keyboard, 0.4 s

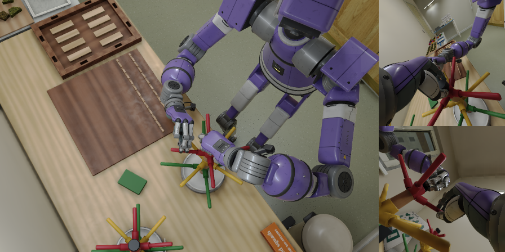R 44 1023 370, -5 24 -97, 32 -91 -24, 5, tips 15 37 124, 24 57 125, 7 57 125, -10 43 56. L 131 1005 366, -10 99 14, 69 17 -71, 23, tips 15 -27 124, 24 -64 125, 7 -66 125, -11 -43 56. Base. Camera 1266, 6 92 40, 100 -6 0

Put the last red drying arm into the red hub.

R> d4 f1 s1 x5 L> x15
